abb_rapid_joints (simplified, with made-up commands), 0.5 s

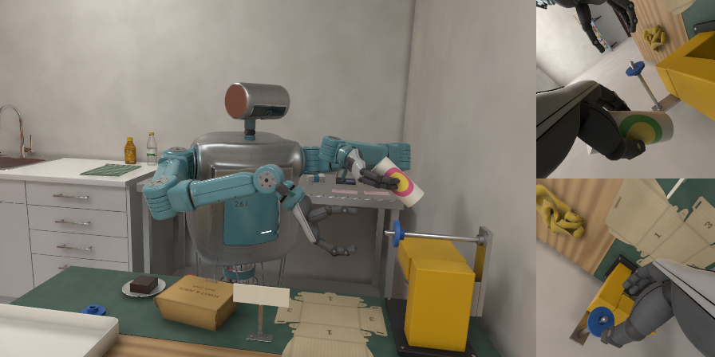R joints 92 19 -70 83 -106 52 10, 659 63 264, 59 81 2, -3 4 -100, 75, tips 15 2 124, 21 92 126, 4 92 125. L joints 110 46 -83 130 24 -97 -1, 568 238 353, 65 74 -19, -74 67 6, 46, tips 15 -16 124, 21 -77 126, 4 -78 125. Torso joints 236. Base. Camera 1397 -415 545, -92 34 -19, 34 94 3
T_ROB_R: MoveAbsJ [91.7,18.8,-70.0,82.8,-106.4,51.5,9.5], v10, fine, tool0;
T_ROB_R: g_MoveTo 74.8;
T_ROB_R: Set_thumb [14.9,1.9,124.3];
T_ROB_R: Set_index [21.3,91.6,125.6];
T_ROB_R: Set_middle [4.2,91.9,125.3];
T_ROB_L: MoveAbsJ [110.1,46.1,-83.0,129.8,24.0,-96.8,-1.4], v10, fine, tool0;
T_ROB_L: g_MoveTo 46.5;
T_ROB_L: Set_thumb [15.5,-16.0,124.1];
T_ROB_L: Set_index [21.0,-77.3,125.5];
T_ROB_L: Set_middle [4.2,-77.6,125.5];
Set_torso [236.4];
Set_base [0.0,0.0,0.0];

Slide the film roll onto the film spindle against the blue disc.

T_ROB_R: MoveAbsJ [84.5,35.1,-63.3,107.8,-113.9,58.7,48.1], v300, fine, tool0;
T_ROB_R: g_MoveTo 74.5;
T_ROB_R: Set_thumb [15.2,1.7,124.3];
T_ROB_R: Set_index [21.5,91.1,125.7];
T_ROB_R: Set_middle [4.3,91.6,125.5];
T_ROB_L: MoveAbsJ [110.1,46.1,-82.9,129.8,24.0,-97.0,-1.4], v10, fine, tool0;
T_ROB_L: g_MoveTo 31.7;
T_ROB_L: Set_thumb [16.1,-41.4,118.5];
T_ROB_L: Set_index [20.2,-60.3,122.4];
T_ROB_L: Set_middle [3.9,-67.9,123.0];
Set_base [-0.2,0.0,0.0];
